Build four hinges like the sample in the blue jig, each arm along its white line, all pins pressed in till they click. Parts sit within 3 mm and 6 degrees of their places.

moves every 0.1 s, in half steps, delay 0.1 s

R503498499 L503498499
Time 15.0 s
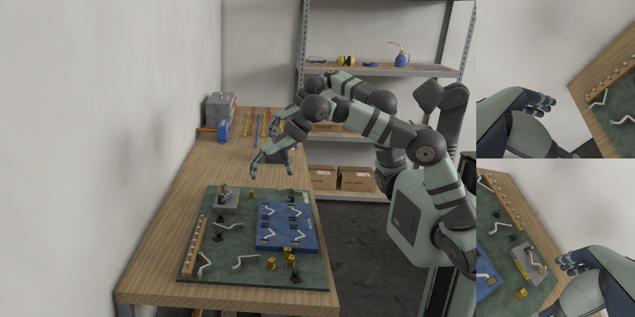C522 R545610586500600500400500490081t513490603i518589604m503590605r489590602e618572551 L525601483499600499600501509081t513510603i518411604m503411605r489410602e616577467

R503496499 L503496499
R503488499e497490501 L503490499e498492499
R503478497e498478499 L503478497e498478499
R503466497e496468499 L503466497e496468499
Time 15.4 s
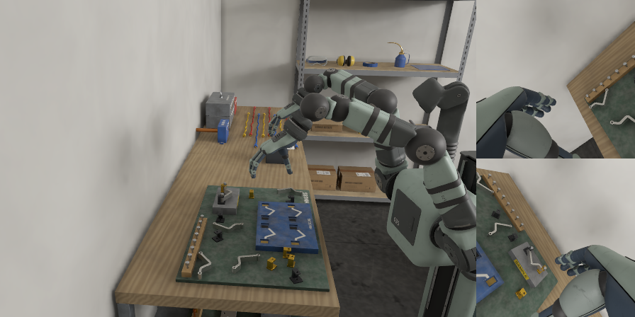C522 R545608586501600500400501490081t513490603i518589604m503590605r489590602e618569551 L525599483500600499600500509081t513510603i518411604m503411605r489410602e616575468

R503458497e497462501 L505460498e496464500
R503452499e499458504 L503452499e494462504
R503446499e500456506 L503446499e493462506
R503448499e500458504 L503450499e494462504
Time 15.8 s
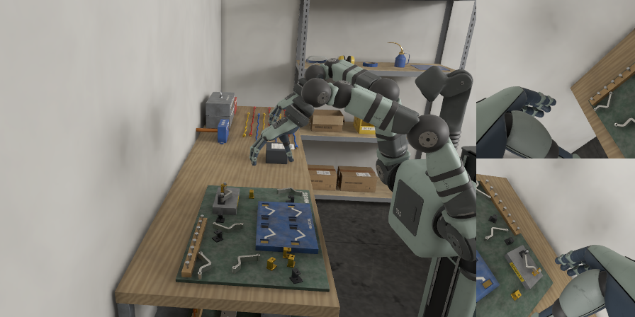C522 R545599586501600500400501490081t513490603i518589604m503590605r489590602e618562552 L525590483500600499600501509081t513510603i518411604m503411605r489410602e616569468

R503454499e499458502 L503456497e496462500
R503458497e497460501 L503458497e496460499
R503462497e496462499 L503462497e498460499
R503460499e496462499 L503460497e497462501
